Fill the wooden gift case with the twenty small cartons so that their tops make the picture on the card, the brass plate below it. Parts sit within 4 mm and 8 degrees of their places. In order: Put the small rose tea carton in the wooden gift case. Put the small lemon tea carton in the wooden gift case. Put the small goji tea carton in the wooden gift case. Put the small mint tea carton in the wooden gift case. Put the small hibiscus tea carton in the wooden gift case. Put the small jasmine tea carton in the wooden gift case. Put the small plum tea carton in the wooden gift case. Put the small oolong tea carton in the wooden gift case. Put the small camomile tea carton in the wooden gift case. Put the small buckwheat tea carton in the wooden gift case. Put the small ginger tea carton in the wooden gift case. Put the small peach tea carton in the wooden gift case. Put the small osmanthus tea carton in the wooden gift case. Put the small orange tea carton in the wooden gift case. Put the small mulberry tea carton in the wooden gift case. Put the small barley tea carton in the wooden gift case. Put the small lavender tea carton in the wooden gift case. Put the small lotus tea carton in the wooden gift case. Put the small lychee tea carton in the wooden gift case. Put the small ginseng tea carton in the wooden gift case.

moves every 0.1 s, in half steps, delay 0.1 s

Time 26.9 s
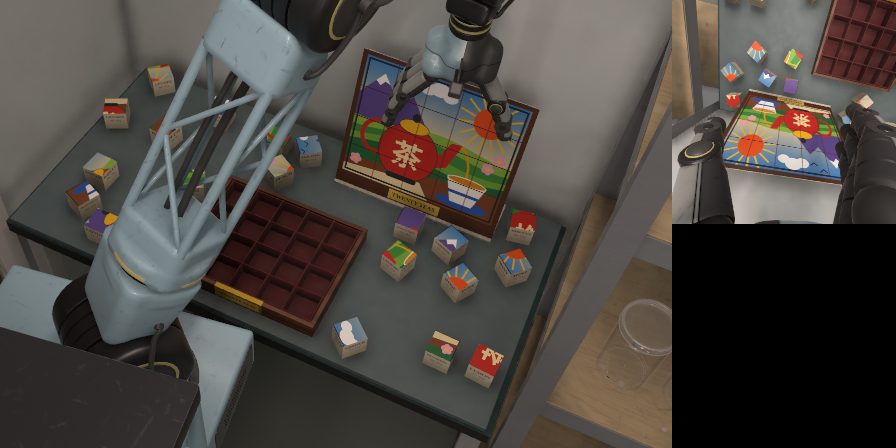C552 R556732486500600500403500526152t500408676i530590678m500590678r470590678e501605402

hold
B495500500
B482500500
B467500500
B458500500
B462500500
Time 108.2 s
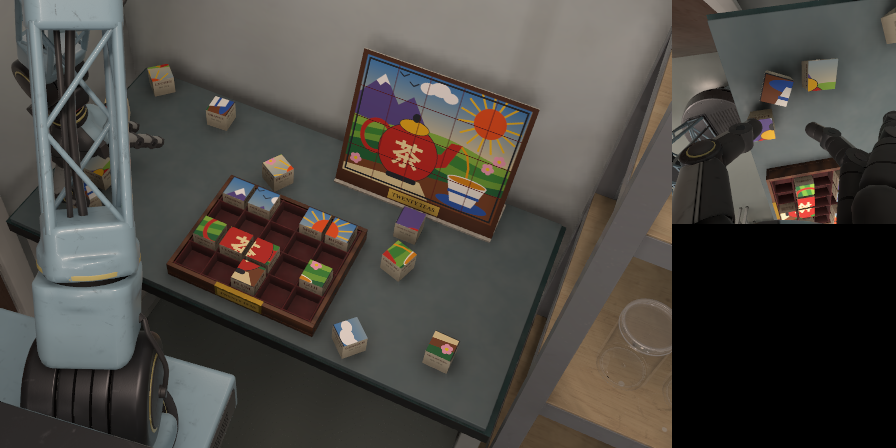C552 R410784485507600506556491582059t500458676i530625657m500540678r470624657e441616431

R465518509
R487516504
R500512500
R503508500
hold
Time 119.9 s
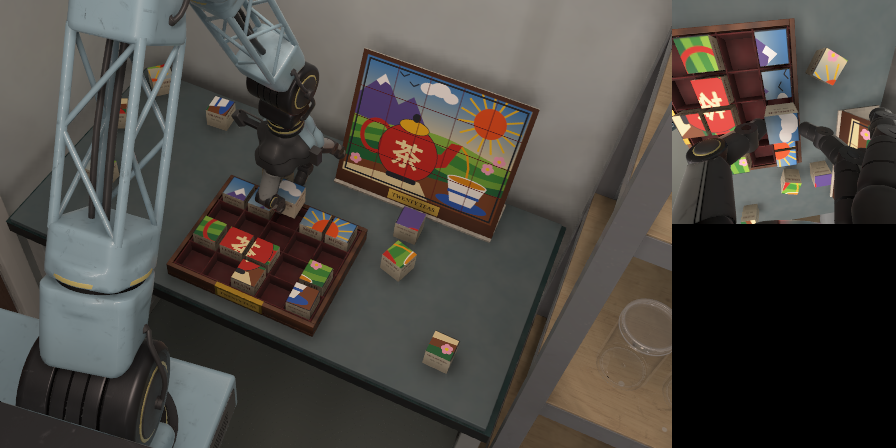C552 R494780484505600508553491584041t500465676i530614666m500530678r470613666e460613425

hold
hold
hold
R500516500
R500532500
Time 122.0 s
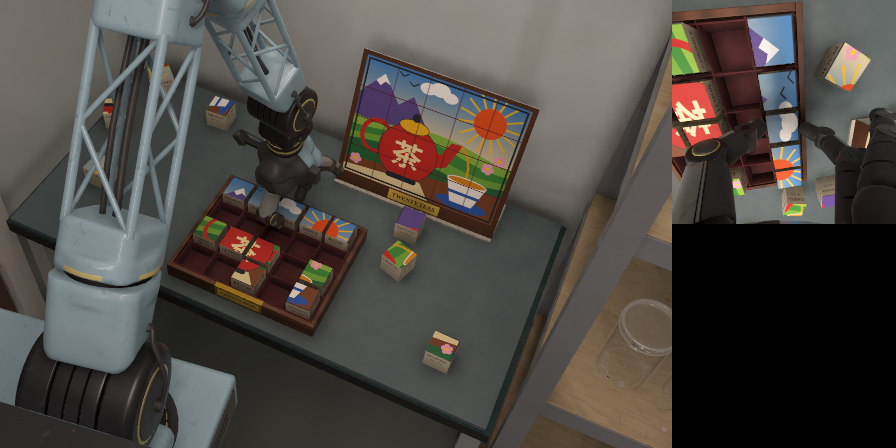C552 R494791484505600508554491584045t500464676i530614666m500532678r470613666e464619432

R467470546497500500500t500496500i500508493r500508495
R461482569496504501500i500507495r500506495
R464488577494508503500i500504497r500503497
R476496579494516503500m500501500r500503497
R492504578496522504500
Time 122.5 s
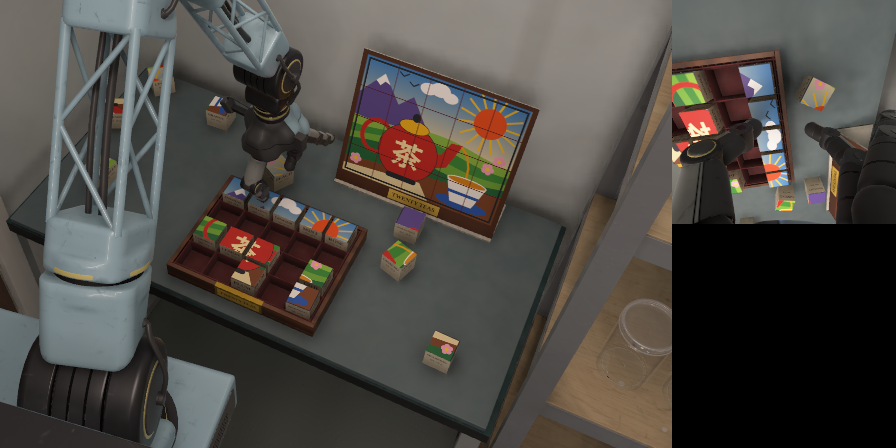C552 R488784494504600506555493583057t500458676i530621660m500539678r470621660e455619434

R506512567497524503500
R516516551500524503500r500505496
R511518528501516501500
R506518511
R501512501r500501499
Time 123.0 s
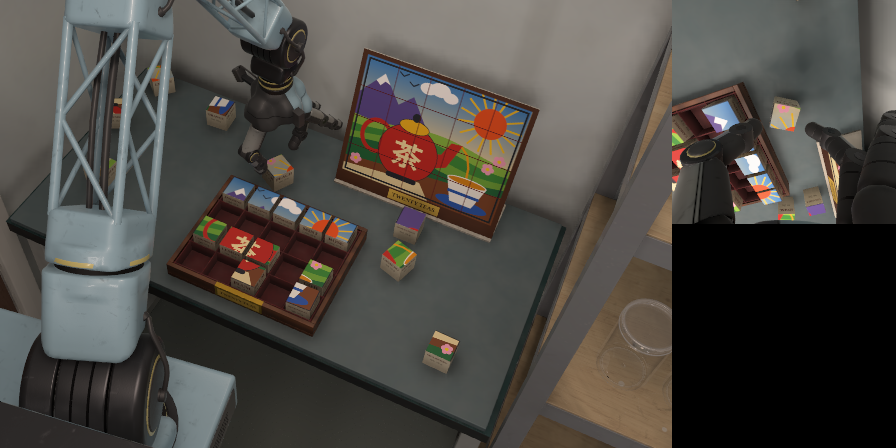C552 R488786511502600502570497571058t500458676i530623658m500540678r470624658e453628444

R501508499
R499502499500500500500
R499500499e491502503
hold
hold
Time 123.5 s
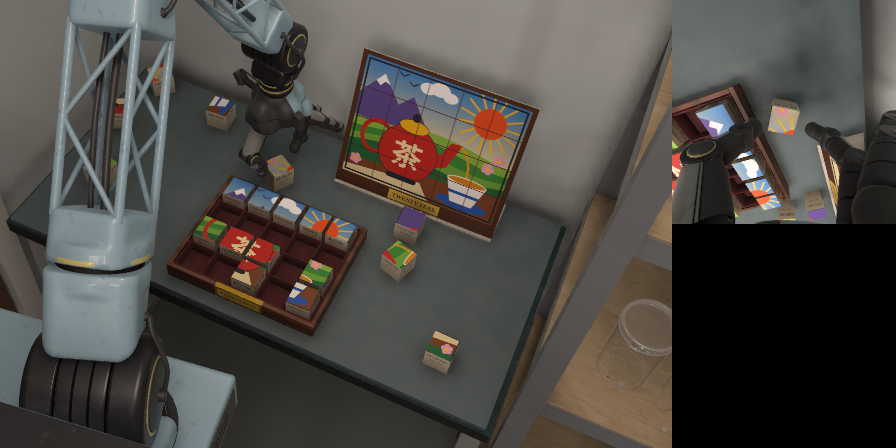C552 R488788511502600502571497571058t500458676i530623658m500540678r470625657e452629445

hold
hold
hold
R503500500
hold
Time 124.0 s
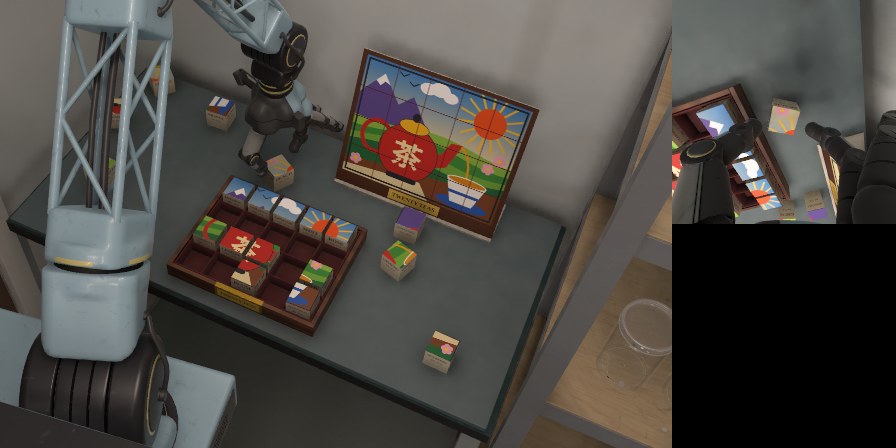C552 R488788511502600502571497571058t500458676i530623658m500540678r470625657e452629445

hold
hold
R500512500t500502500m500498500
R501524499t500505500m500495500
R501530499t500505500
R500524500t500505500m500495500
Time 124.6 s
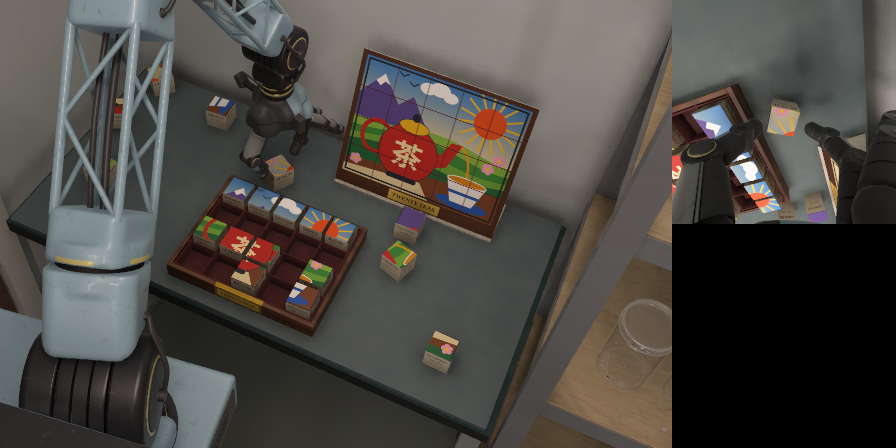C552 R488791511502600502571497571055t500460676i530623658m500538678r470625657e453630446

R500514500t500506500m500495500
R500508500t500506500m500495500
Rt500506500m500495500
R500496500t500501500m500499500
R500472500t500502499i500499500m500496499r500497502
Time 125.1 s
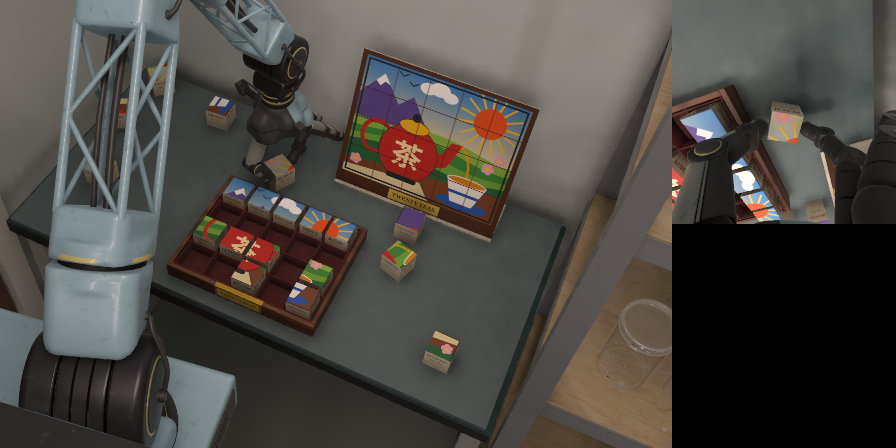C552 R488794511502600502571497571042t500466676i530623658m500532678r470625657e454632448

R500450497500496500500i500498502r500495504
R506440483501478499500t500504499i500497502m500495499r500493505
R517448466500454500500i500499501r500494505
R529458447500432500500
R535466435500418500500i500501499r500496503
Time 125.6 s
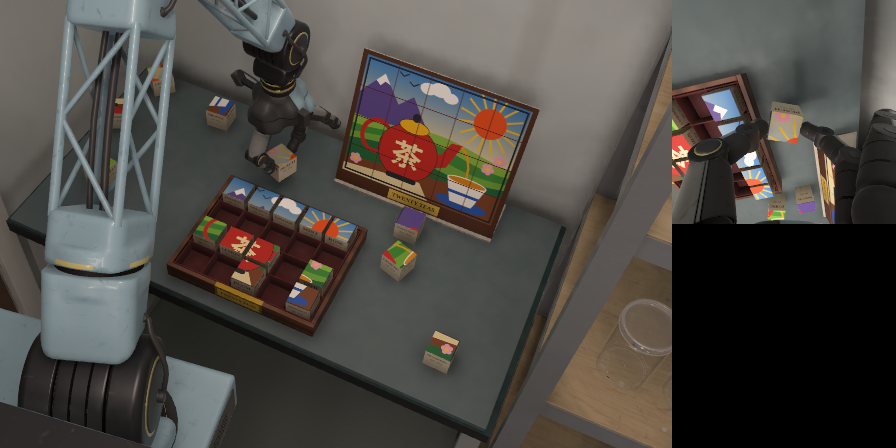C552 R489784508502600503559496581041t500467676i530617664m500531678r470618662e455625440

R535474427500414500500
R538480424499414501500
R539486423499416501500i500498501r500499501
R539490423500418500500
R536494426500420500500i500496502
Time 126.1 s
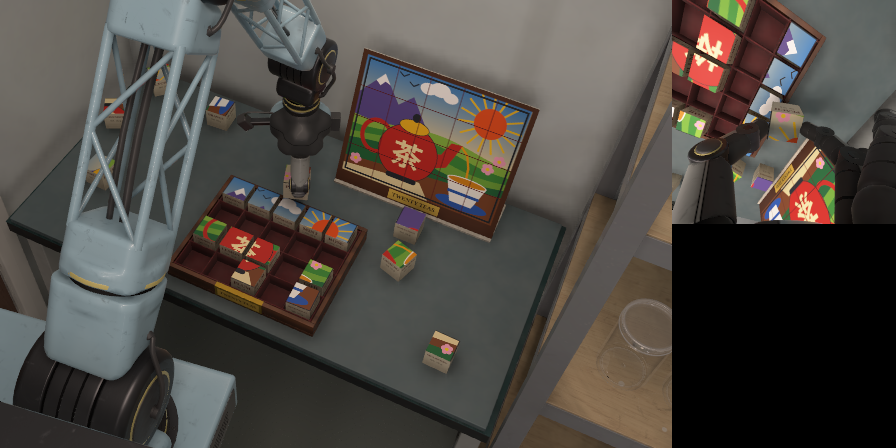C552 R498778492500600504495496600041t500467676i530618663m500531678r470614665e472615424

R536496426497420500500
R538498427497418500500
R536502428500414500500
R532504433500416500500
R529508444499426501500
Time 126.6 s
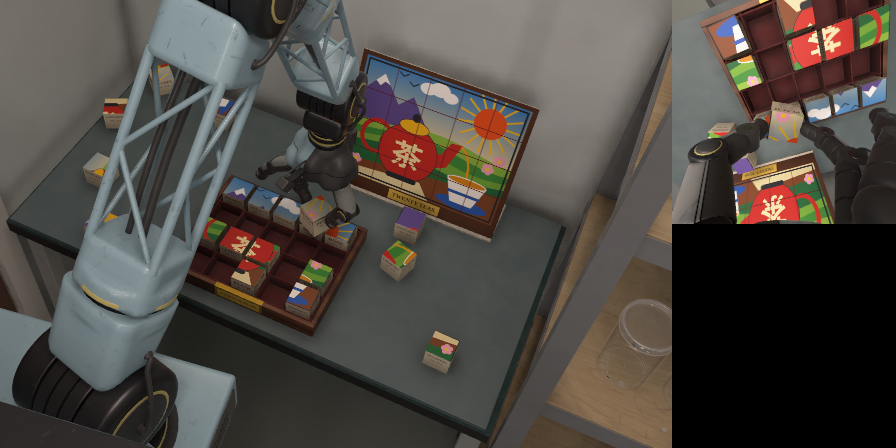C552 R508776471497600503424496565041t500467676i530613665m500531678r470613666e487611409

R522512459499440501500
R512518478500466500500
R503518492
R499512499
R500506500
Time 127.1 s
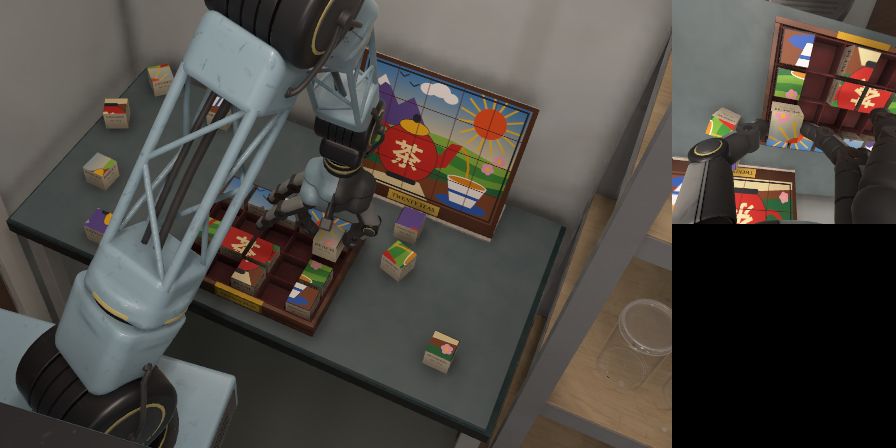C552 R513780462496600502404495527041t500467676i530613665m500531678r470613666e496612403

hold
hold
hold
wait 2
R499500501
hold
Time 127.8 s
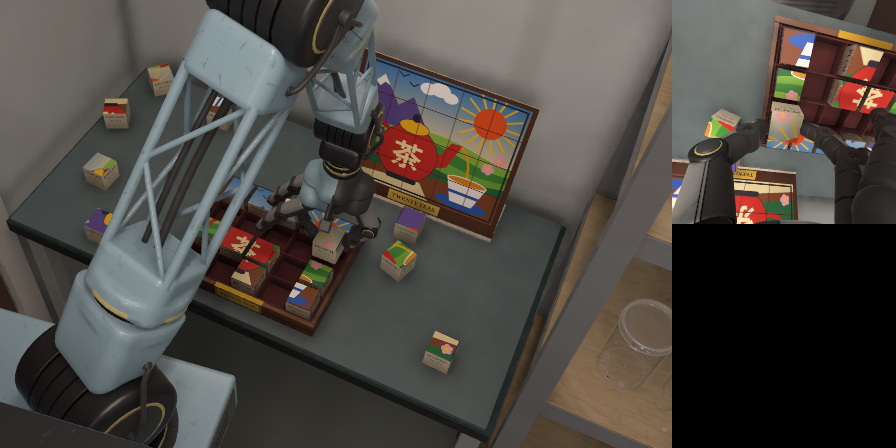C552 R513781462496600502404496527041t500467676i530613665m500531678r470613666e496612404

hold
R500502500
R500516500
R503532500497498500500
R503540500
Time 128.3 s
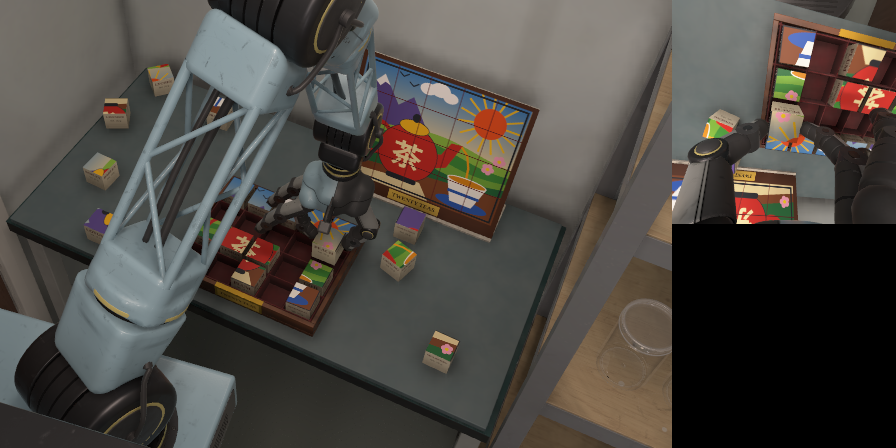C552 R513782462496600502404496527041t500467676i530613665m500531678r470613666e496613405

R501538501
R499530499
R500520500
R500510500
hold
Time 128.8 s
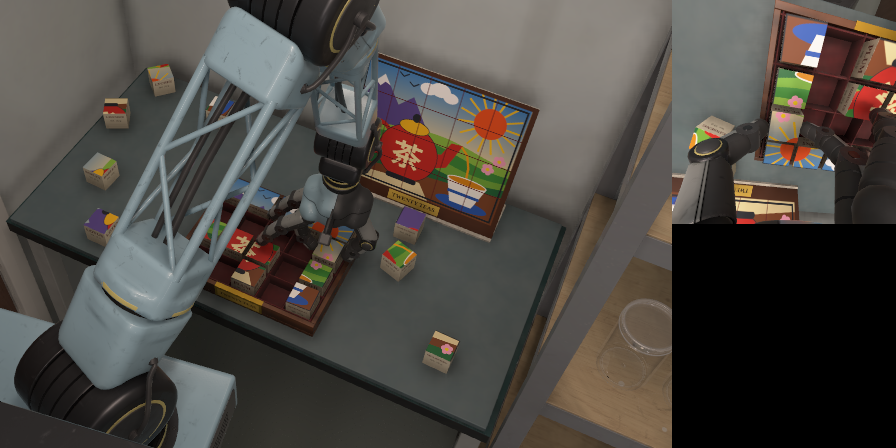C552 R513790462496600500404496527041t500467676i530613665m500531678r470613666e500618411

hold
R500502500t500502500i500500501m500496499
Rt500501500i500500501m500499500
R500504500t500499500i500499500m500501500
Ri500499500
R500504500t500499500m500501500
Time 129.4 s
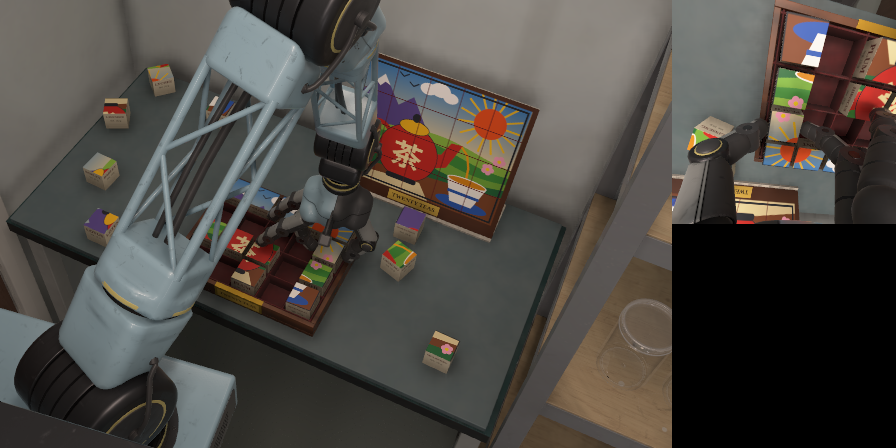C552 R513791462496600500404496527042t500467676i530613666m500532678r470613666e500618412

R500500500t500499500m500501500
R499484499t500497500m500503500
R504464501t500493500i500504497m500506500r500504497e483478477
R529460516501504499500i500508494r500507494e493486479
R558470533500506500500i500508494r500509493e514502489
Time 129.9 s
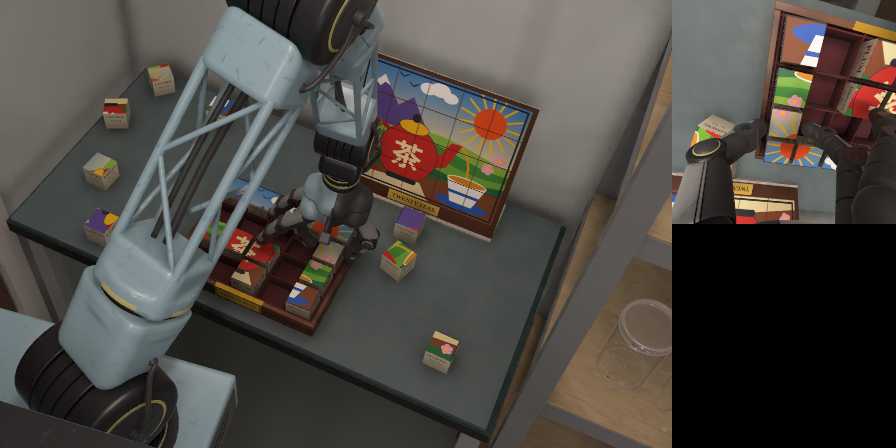C552 R513788462496600500404496527049t500463676i530613665m500536678r470614666e499617410

R586484551501510501500i500506496r500507494e534520503
R601492558501512501500i500504497r500505496e544532513
R605498562500512500500i500503498e548542520
R605502562500510500500i500502498
R594508554501510499500
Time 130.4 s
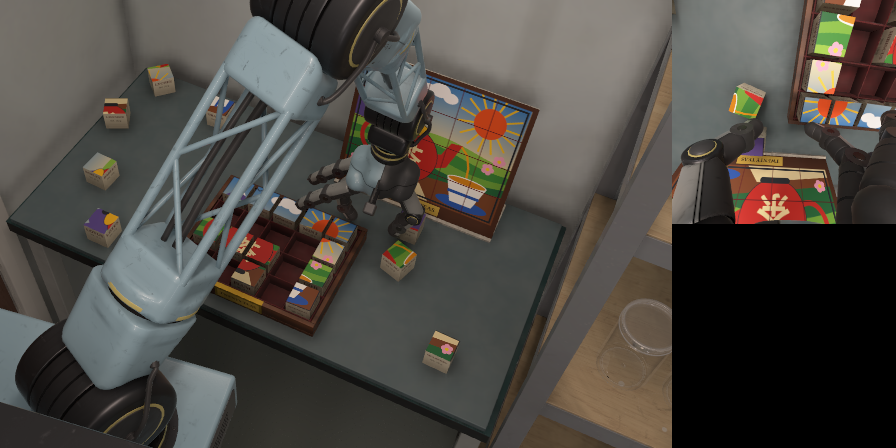C552 R534784475495600501406495534056t500459676i530623658m500539678r470624657e507622411

R574512542501510499500
R544516525
R515518510
R500512500
R496506499
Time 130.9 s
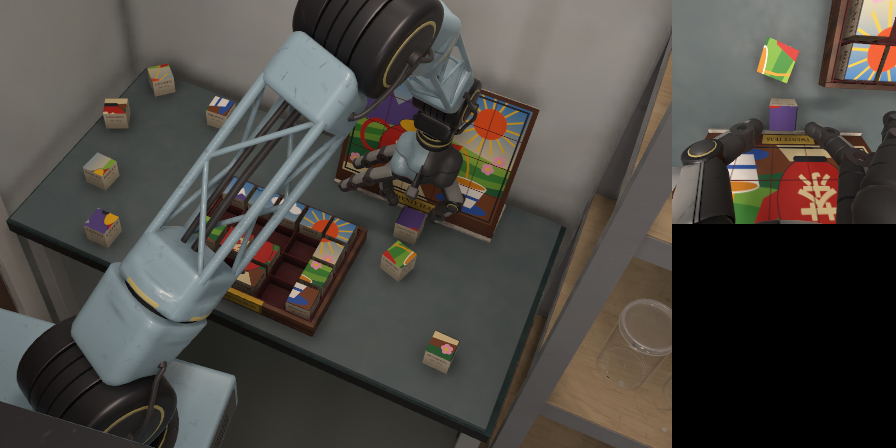C552 R550787484495600501409495540056t500459676i530624657m500539678r470625657e515631416

hold
R500502500
hold
hold
R501512499t500504500m500496500
R501526499t500505500m500494500
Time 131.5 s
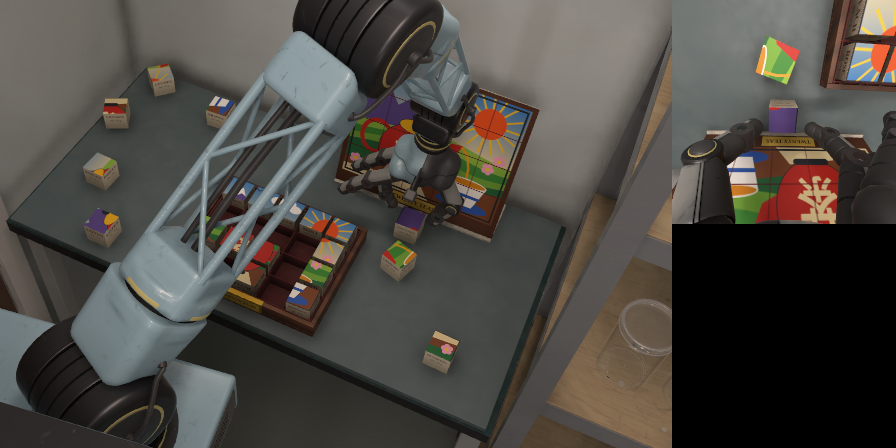C552 R550788484496600502409495540056t500459676i530624657m500539678r470625657e515631416

R501530499t500505500
R500524500t500506500m500494500
R499514499t500506500m500494500
R500508500t500506500m500494500
Rt500501499m500498499
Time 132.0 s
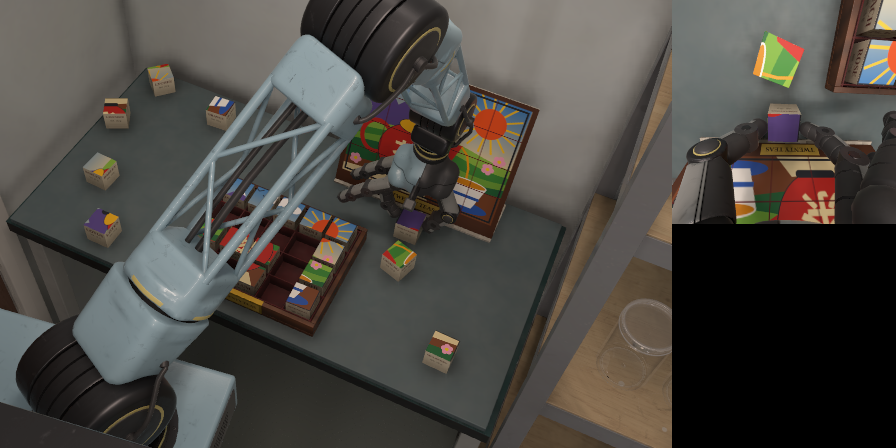C552 R550794484496600502409495540043t500465676i530624657m500532678r470625657e517635418

R500498500t500502499i500497503m500495498r500497503
R500474500i500496504r500494505
R494448500t500503499i500494505m500495499
R466438500i500493506r500496503
R432448499r500495503
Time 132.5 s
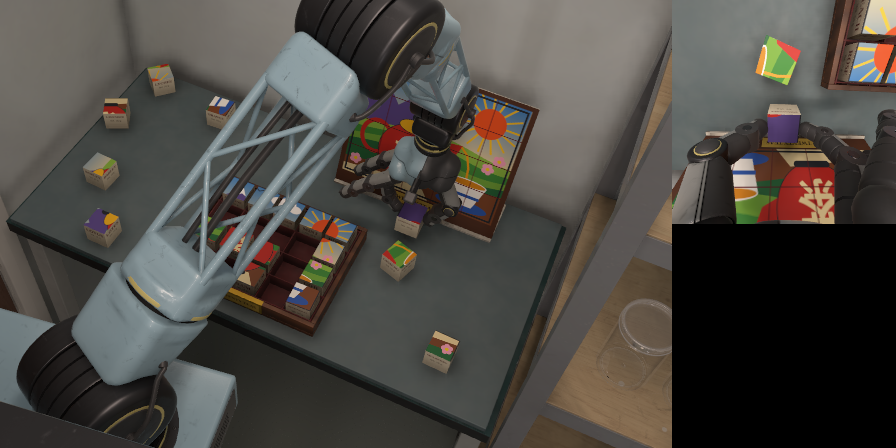C552 R549787484496600502408496540040t500467676i530619661m500530678r470619662e516632416

R402460500i500495504r500495504
R384466501i500498501
R371474500
R366480500i500499500
R363486500
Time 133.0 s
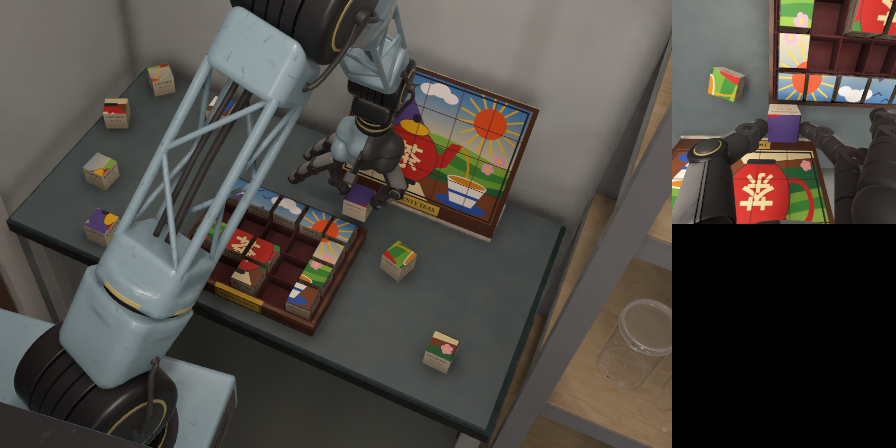C552 R522778483496600502408496540040t500467676i530614665m500530678r470614666e500620414

R364490501
R364494501
R366498500
R368500500
R374504500
